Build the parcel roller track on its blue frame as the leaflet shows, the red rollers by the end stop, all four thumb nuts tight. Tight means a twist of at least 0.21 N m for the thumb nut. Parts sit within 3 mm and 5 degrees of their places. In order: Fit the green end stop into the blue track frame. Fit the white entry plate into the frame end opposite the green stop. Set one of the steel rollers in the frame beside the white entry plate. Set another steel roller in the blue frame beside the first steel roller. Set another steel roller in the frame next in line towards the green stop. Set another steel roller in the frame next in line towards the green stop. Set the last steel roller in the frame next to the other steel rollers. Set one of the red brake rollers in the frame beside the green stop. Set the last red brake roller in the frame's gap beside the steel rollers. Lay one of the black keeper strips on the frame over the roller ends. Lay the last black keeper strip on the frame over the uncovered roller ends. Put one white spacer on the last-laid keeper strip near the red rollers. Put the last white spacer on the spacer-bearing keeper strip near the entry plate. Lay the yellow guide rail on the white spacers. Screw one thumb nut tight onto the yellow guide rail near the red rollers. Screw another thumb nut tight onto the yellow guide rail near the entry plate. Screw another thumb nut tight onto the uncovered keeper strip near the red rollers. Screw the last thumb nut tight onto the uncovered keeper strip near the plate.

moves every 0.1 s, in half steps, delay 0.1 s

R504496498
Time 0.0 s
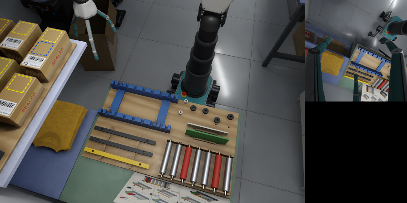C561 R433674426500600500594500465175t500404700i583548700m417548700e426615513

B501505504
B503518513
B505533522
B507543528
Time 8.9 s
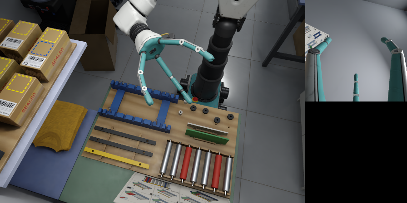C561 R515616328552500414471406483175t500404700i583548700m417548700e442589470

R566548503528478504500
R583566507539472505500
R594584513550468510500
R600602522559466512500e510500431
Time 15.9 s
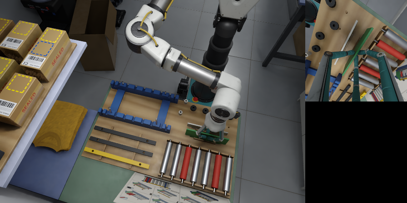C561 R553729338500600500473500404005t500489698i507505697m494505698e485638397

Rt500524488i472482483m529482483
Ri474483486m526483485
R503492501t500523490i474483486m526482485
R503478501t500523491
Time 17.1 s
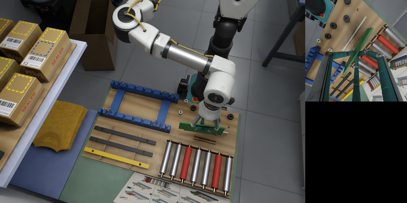C561 R542712343500600499487499401000t500491697i504504697m497504697e473628403

R367438570503446501500e404450607
R365458571503444501500e413462614
R367476570503444501500e422474619
R367490570503444501500e430484624
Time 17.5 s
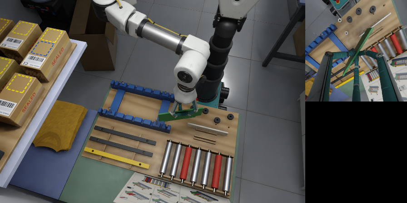C561 R520702354500600499518499402000t500491697i504504697m497504697e456620421

R367498570501444502500e441486624
R365502571501444502500
R365504571501444502500
R365504571501444502500
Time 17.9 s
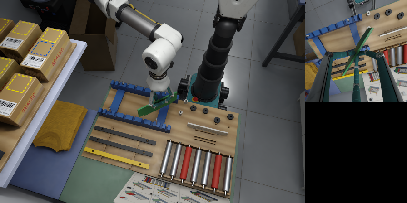C561 R497701366501600499548499412000t500491697i504504697m497504697e445617442

R366504568500444500500
R366502568500444500500
R365502571501444502500
R365504571501444502500
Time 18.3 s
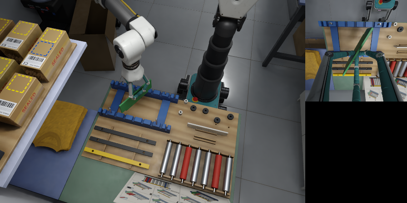C561 R474702377501600499574499432000t500491697i504504697m497504697e440616462

R369508569501446502500
R381516562501450502500
R398530553501458502500
R427552539501468502500
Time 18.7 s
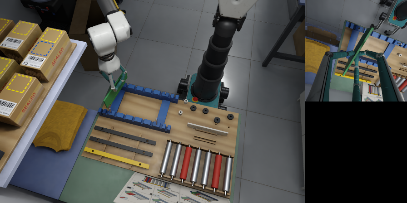C561 R451704388501600500591499458000t500491697i504504697m497504697e439615478

R454562525501480502500
R478548514
hold
hold
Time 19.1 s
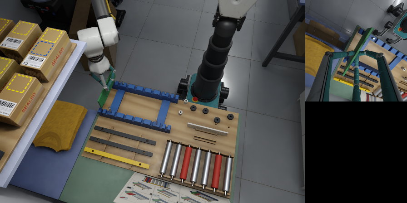C561 R441713393501600501596499472000t500491697i504504697m497504697e440616482

R503498503
R503496503498500501500
hold
R503496501
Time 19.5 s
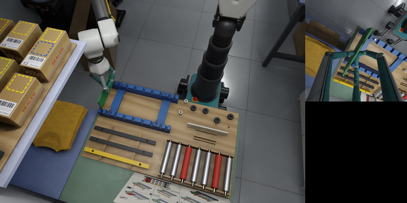C561 R440715394500600500596500472000t500491697i504504697m497504697e440616482

hold
hold
hold
R502498495
R502500490
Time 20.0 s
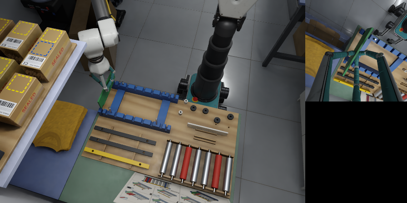C561 R440715394500600500596500472000t500491697i504504697m497504697e440616482

R502500488
R501500491
R502504495
R502512499
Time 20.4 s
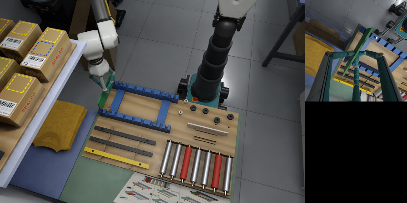C561 R440715392500600500596500472000t500491697i504504697m497504697e439616481

R503524501
R503536501
R503542501
R503544501
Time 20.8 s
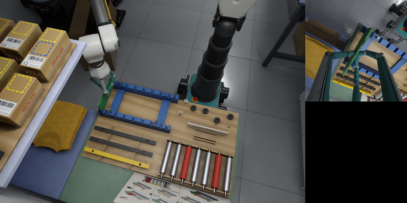C561 R440720392500600500596500472000t500491697i504504697m497504697e439617479

R503534501e499504487
R503522503e500500494
Re499496498
hold
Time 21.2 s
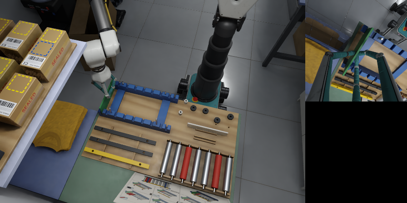C561 R440726392500600500596500472000t500491697i504504697m497504697e439618477

R503498501
hold
hold
hold
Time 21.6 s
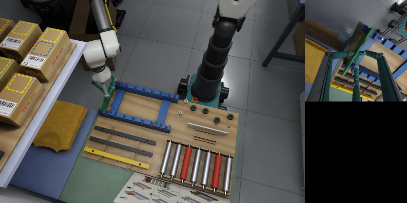C561 R440726391500600500596500472000t500491697i504504697m497504697e439618477

R503496501500502500500t500512496i486491494m514491494
Rt500501500i500500501m500500501
Rt500499500i501500500m499500500
R503494501t500499500i501500500m499500500
R503484501t500498499i501500499m499500499
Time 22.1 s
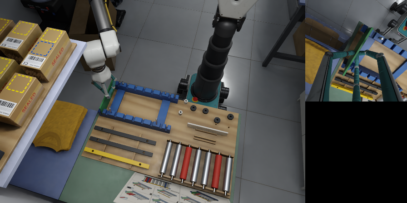C561 R440726391500600500596500472004t500489698i505505698m495505698e439618477

R503468501t500498499i502501499m498501499
R503454501t500490501i510505501m488506501
R507446501500502500500t500488502i512506502m486506502
R520454496500508500500t500491502i511505502m488505502
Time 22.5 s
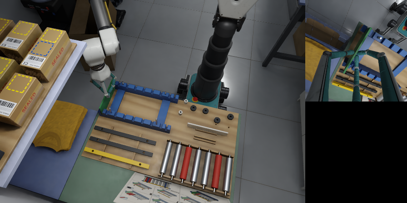C561 R440722391500600500596500471012t500485697i509507697m492507697e439617478

R538466488500514500500i506503501
R566480477500524500500i503501501
R593492468500534500500
R618498460500544500500i501500500m499500500
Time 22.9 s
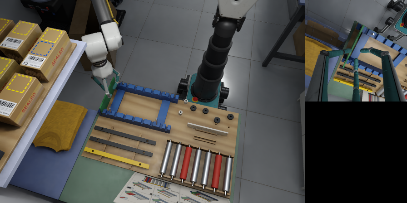C561 R445716390500600499594499465034t500476699i520512699m480512699e439616478

R631502455500550500500i501500500
R638502452500552500500e506514420
R640504451500552500500e509512412
R640504451500552500500e514516408
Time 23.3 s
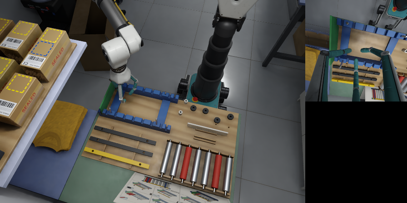C561 R465717382500600500581500441035t500476699i521512699m479512699e440619467

R641504453500552500500
R640504451499554498500
R640504451499554498500
R641504453499554498500
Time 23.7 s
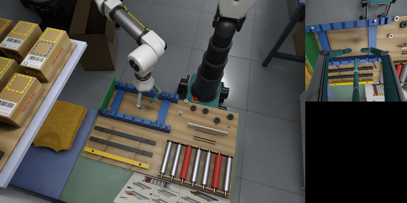C561 R488718374499600500560500420035t500476699i521512699m479512699e443622450

R640504451500554500500e548526391
R640506451500552500500e556526390
R640510451500552500500e564532393
R640516451499552498500e571536399
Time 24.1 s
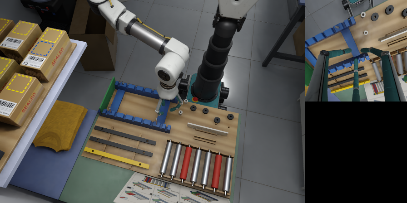C561 R511719366500600500532500405035t500476699i521512699m479512699e451627431

R641520453499554498500e579540403
R640522451499554498500e584540409
R637522454498552501500e590544415
R625522457498548501500e589540427
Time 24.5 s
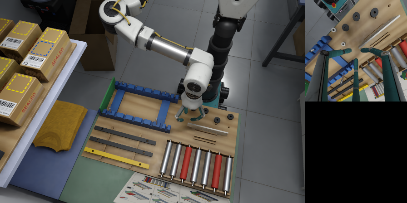C561 R534722357500600501502501400035t500476699i521512699m479512699e465634414

R608522464498540501500e580534441
R580524473499530498500
R553522482499520498500
R529516492
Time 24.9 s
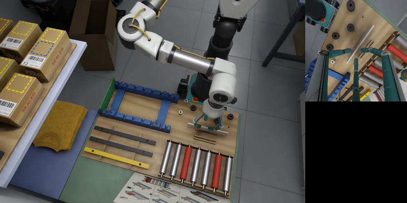C561 R553726350500600501478500403035t500476699i521512699m479512699e479640402

hold
hold
R503498501498500501500
hold
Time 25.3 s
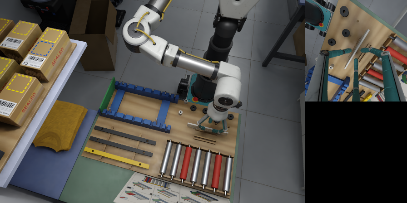C561 R557729349500600500473501404035t500476699i521512699m479512699e482642401

hold
hold
R498516501
R498532501
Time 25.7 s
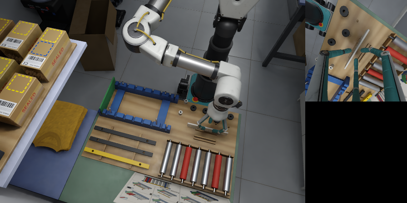C561 R557729349500600500473500404035t500476699i521512699m479512699e482642401

R498542501
R501538502
R501524502
hold
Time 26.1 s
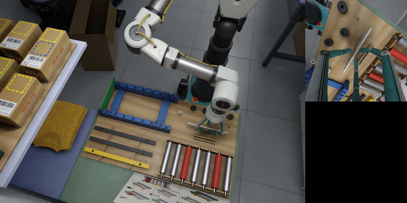C561 R556735349500600500473500404035t500476699i521512699m479512699e483645401

R503502501
hold
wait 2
Rt500505500i495497500m504498500
Rt500510500i490495500m509495500
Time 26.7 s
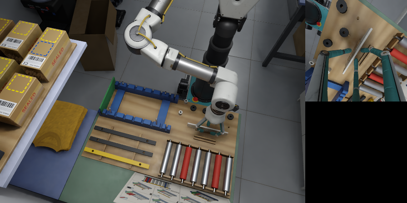C561 R556736349500600500473500404035t500476699i521512699m479512699e483646402

Rt500511500i490494500m510495500
Rt500506500i495497500m506497500
Rt500507498i491495497m508495497
Rt500501500i498499500m501499500
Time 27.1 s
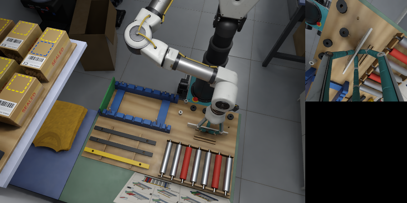C561 R556736349500600500473500404013t500487699i511506699m489507699e483646402

Rt500502500i496498499m503498499
Rt500512496i486491494m514492494
Rt500522491i474484486m527484487
Rt500525488i472483484m527483485
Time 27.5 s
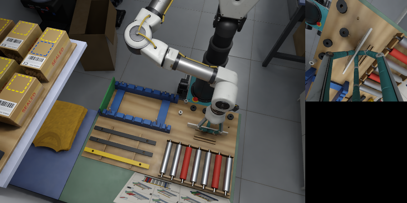C561 R556736349500600500473500404002t500490699i505504698m495504697e483646402

R501490502t500526489i473482485m525483486
R503476501t500525489i474482485m526483485
R501462502t500524490i473482484
R497456503500496500500
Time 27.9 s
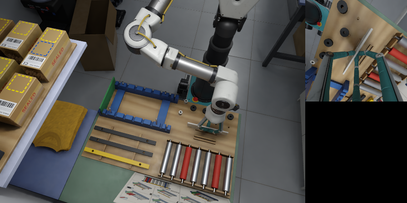C561 R556734349500600500473500404001t500491697i504504697m496504697e483645402

R488458507500486500500
R476466514500472500500e470470510
R462474524500454500500e458466519
R448478530500438500500
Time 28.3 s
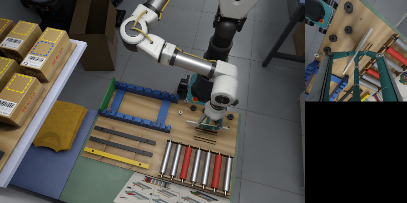C561 R553728351500600500483500401001t500491697i504504697m496504697e480641402

R437478537500428500500
R432478539500422500500
R430478540501420502500
R430478540501418502500
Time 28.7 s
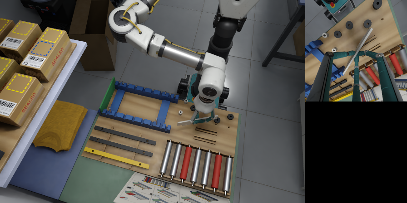C561 R543725356501600499524499403001t500491697i504504697m496504697e470636408

R430480540501418502500e442462554
R430484540503418501500e445462555
R430486540502418499500e448464558
R430490540500418500500e452468561
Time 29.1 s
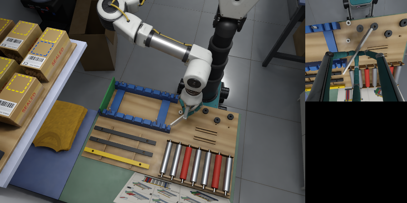C561 R530722363500600500566499424000t500491697i504504697m496504697e461630417

R435494538500424500500e456476561
R441498535501430502500e463484557
R452498526501444502500e473486544
R466498518501460502500
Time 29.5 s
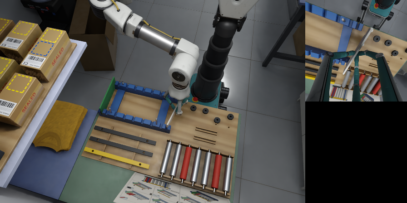C561 R519721369501600500591499459000t500491697i504504697m496504697e453625427

R481498512501476502500
hold
R499498503500496500500
R503498501
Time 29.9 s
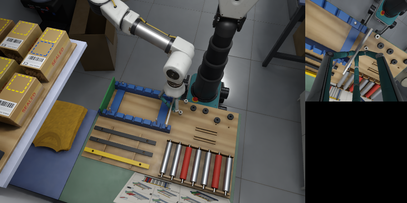C561 R515722370500600500596500473000t500491697i504504697m496504697e451624430

R503498501
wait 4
R502498504502498499500
R502504504
R501512502
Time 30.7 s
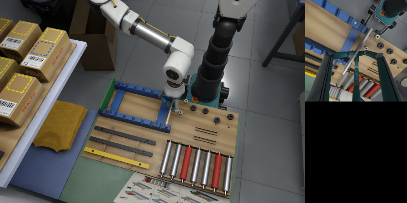C561 R515722371501600500596500473000t500491697i504504697m496504697e451624430

R503526501
R503536501
R503544501
R501544502
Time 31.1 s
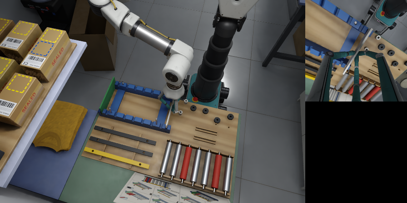C561 R515725371501600501596499474000t500491697i504504697m496504697e451626430

R503536503
R503522501
hold
R503502501
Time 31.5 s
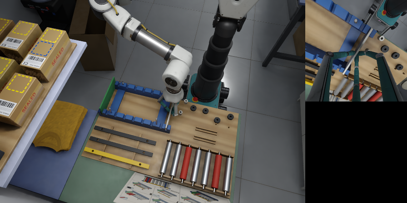C561 R515732371501600501596499474000t500491697i504504697m496504697e452629430

hold
hold
hold
R503498501500502500500t500512495i486491493m514491493
Rt500499500i500500501m500500501
